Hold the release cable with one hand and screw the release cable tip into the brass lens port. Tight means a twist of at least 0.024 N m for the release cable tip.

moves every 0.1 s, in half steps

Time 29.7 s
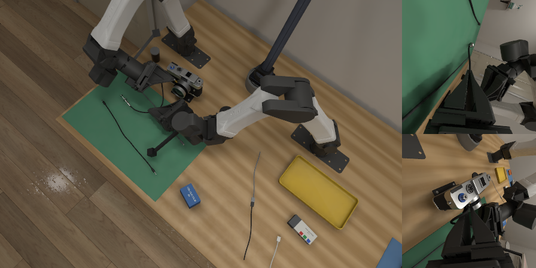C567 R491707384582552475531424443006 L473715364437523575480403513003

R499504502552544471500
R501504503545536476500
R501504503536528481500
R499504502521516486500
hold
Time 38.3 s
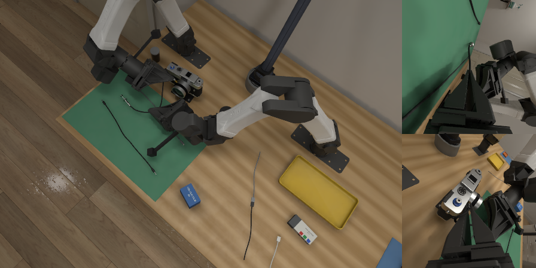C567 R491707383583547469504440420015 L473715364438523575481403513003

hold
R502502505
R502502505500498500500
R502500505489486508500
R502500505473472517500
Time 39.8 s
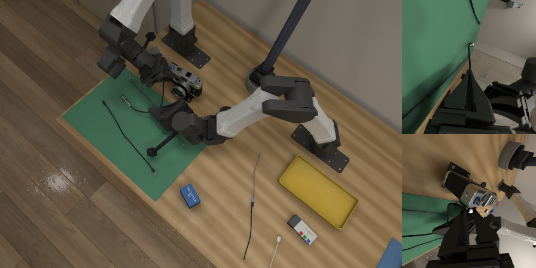C567 R491708384569569478572440535014 L473715364438523575481403513003

R501502503452458531500
R501502503463468523496
R501502503479480514500
R501502503493490505497
R501500503
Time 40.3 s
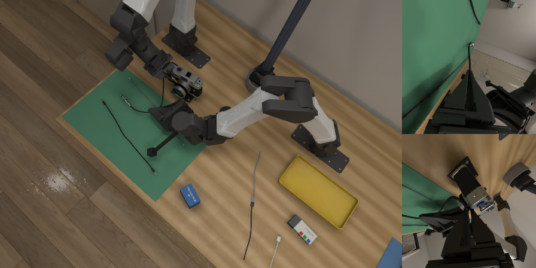C567 R492708384564572474569460560006 L473715364438523575481403513003

R499500502502500501497
R497500501515512492500
R497498501530526482500
R498498499544538474506
R498498499553544469500
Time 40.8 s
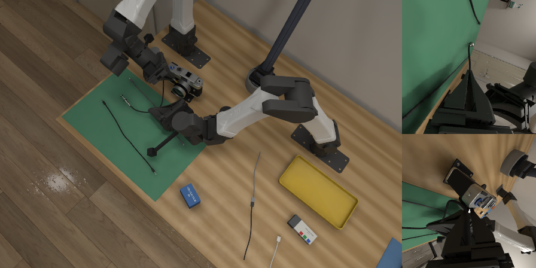C567 R491708384569569477572440536006 L473715364438523575481403513003

R498498499559550466500
R498498499559550466500
R499498497557550465500
R501498498557550465500
R502498501558550463500
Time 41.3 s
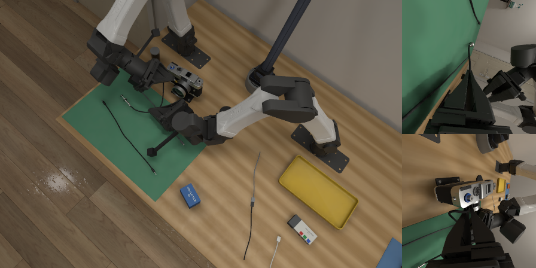C567 R491707384578558478551419471006 L473715364438523575481403513003

R504500502560548464500
R502502501560550464500
R502502501557548465500
R502502501551542469500
R502502501540532476500
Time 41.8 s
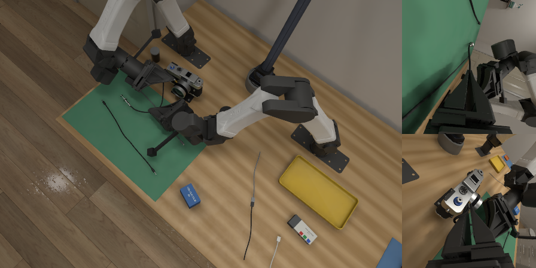C567 R491707384583547470509437423006 L473715364438523575481403513003

R502502501523518487500
R502502501508508493500
hold
hold
R500502500501500498510
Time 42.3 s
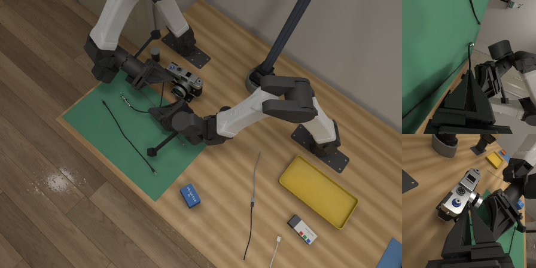C567 R491708384583546469502441419008 L473715364438523575481403513003

R500502500501500498508
L498496495
hold
R501500503495494504500
R501498503481480515500
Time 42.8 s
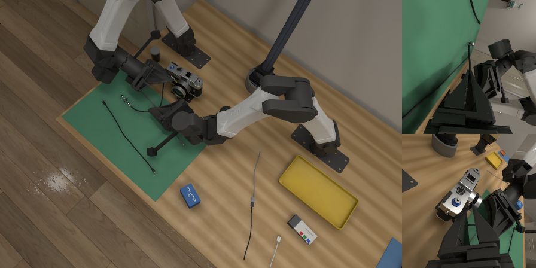C567 R492708384583546469505439421014 L473715364438523575481403513003

R500498504464466524500
R501498503449456531500
R499498502443452533500
R497498501442450537500
R497500501442450537500
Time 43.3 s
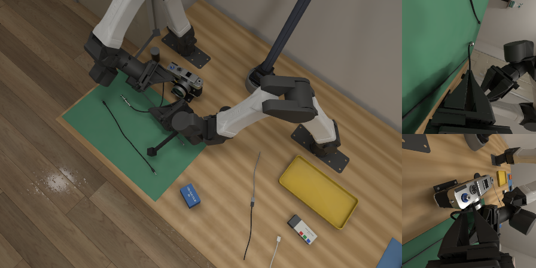C567 R491708384579557478548420464014 L473715364438523575481403513003

R502500501443450535500
R502500501443450533500
R499500502441450534500
R501502503441450534500
R501502503443450535500
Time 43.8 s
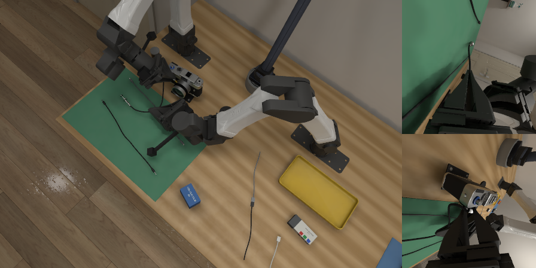C567 R492708384570568478571436529014 L473715364438523575481403513003

R501502503448454533500
R499502502456462526500
R501502503472474519496
R500502504488486509500
R500502504498494504497
